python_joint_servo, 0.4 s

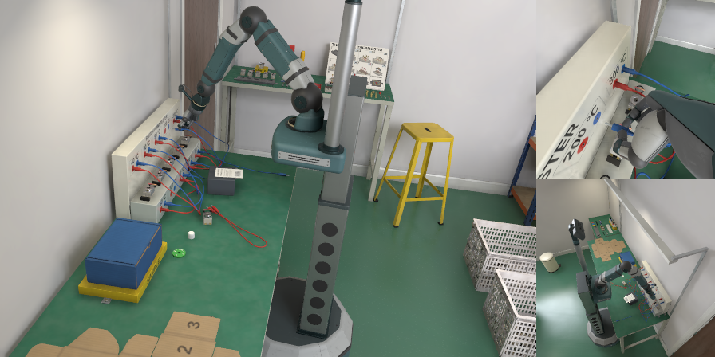R joints 17 40 112 4 85, 598 -127 985, 44 49 -75, 6 -85 -52, 1, tips 18 33 108, 18 54 110, 6 45 61. Torso joints 769. Base. Camera -120 1718 1824, 15 -87 -47, -97 -21 8
arm.servo_j([0.295, 0.693, 1.959, 0.068, 1.490])
arm.gripper.move(0.001)
arm.move_thumb(0.018, 0.033, 0.108)
arm.move_index(0.018, 0.054, 0.110)
arm.move_middle(0.006, 0.045, 0.061)
torso.move(0.769)
base.move(0.000, 0.000, 0.000)

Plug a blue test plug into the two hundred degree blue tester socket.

arm.servo_j([0.292, 0.694, 1.969, 0.021, 1.507])
arm.gripper.move(0.000)
arm.move_thumb(0.018, 0.045, 0.100)
arm.move_index(0.023, 0.035, 0.096)
